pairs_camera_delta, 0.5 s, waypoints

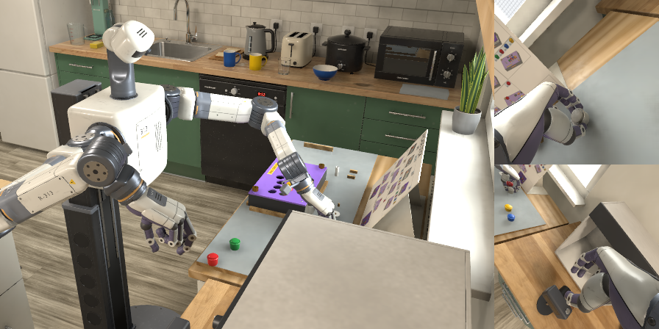R -157 162 958, -3 89 45, 100 0 5, 35, tips 15 22 124, 23 72 126, 6 72 125, -10 41 66, -21 39 60. L 221 207 1508, -2 89 45, -90 -21 37, 23, tips 15 -29 124, 24 -67 125, 6 -67 125, -10 -40 64, -21 -39 58. Camera 897, 2 -89 -45

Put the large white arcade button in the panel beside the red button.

R: position x=+0 y=+0 z=+0 grip=+1 thumb thumb_x=+1 thumb_y=-1 thumb_z=+1 index index_x=+0 index_y=+1 index_z=+0 middle middle_x=+0 middle_y=+0 middle_z=+0 ring ring_x=+0 ring_y=+0 ring_z=+0 little little_x=+0 little_y=+0 little_z=+0 | L: position x=-1 y=-31 z=-12 rotation rx=+0.0 ry=+0.4 rz=+0.3 grip=-16 thumb thumb_x=+2 thumb_y=-17 thumb_z=-5 index index_x=-1 index_y=+10 index_z=-3 middle middle_x=-1 middle_y=+10 middle_z=-4 ring ring_x=+0 ring_y=+0 ring_z=-6 little little_x=+1 little_y=-1 little_z=-4
